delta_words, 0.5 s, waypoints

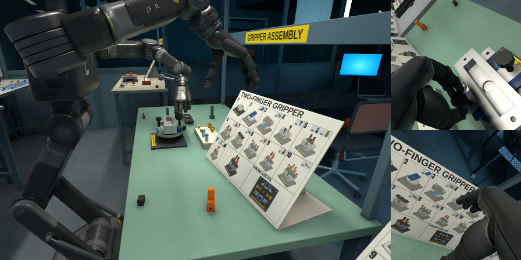R 90 100 606, 0 100 0, 98 0 20, 96, tips 15 -12 123, 21 106 124, 4 106 125, -13 107 122, -28 104 102. L -75 311 1002, 0 100 1, -3 -1 100, 18, tips 16 -31 124, 23 -63 124, 6 -63 124, -10 -41 63, -21 -39 57. Base. Camera 429, 0 35 94, 100 0 0

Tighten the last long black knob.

R near 1 tipaway 0 L left 1 up 1 near 2 cw 44 close 16t503470488i498514496m499514494r500500497l500500497 B500500500
